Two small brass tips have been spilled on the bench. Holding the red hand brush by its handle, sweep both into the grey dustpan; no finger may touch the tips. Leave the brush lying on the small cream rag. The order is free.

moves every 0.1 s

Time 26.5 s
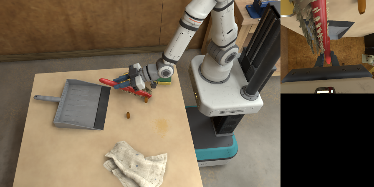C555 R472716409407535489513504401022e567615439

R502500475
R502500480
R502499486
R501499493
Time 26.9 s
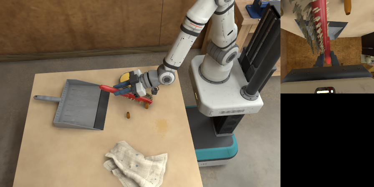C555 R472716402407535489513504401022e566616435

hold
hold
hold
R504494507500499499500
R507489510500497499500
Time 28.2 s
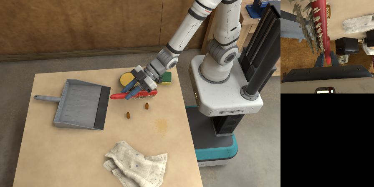C555 R484710390426542447559503420022e577611446

R521497478503480496500
R523499479503480496500
R524501479504480495500
R524503480505480495500
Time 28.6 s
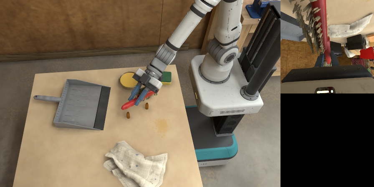C555 R492709382443547432578503437022e580611447

R526505482506480496500
R528507483506480496500
R529509483507480496500
R530512484508480496500
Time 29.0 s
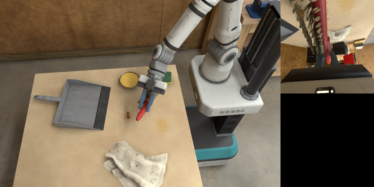C555 R505712374470557424594503465022e579611447

R531515486509481497500
R531517488509481497500
R532521490510482497500
R531525492511482498500
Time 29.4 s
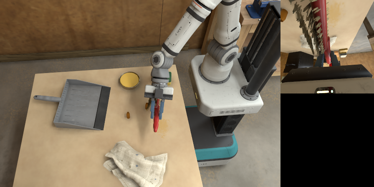C555 R518720369493568427600502492022e576612443

R531528494511482499500
R531531496512483500500
R529535498513485501500
R525536500513487501500
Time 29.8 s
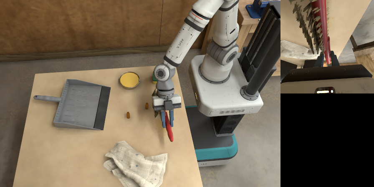C555 R529731367508578437599501514022e571614436

R519530501511490501500
R512522501508493501500
R506511501
R502504501
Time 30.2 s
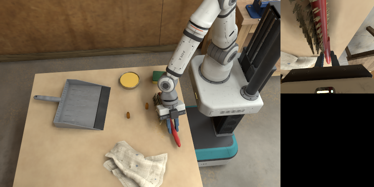C555 R536743367514585450596500527022e568617430

hold
R501499500501500501500
hold
hold
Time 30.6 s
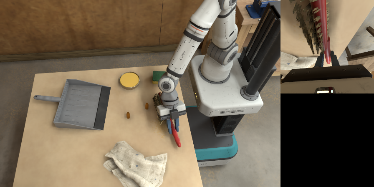C555 R536743366514586450596500527022e568617430

R492503498500501500500
R483505495500503500500
R474506493499506500500
R470503492498508500500
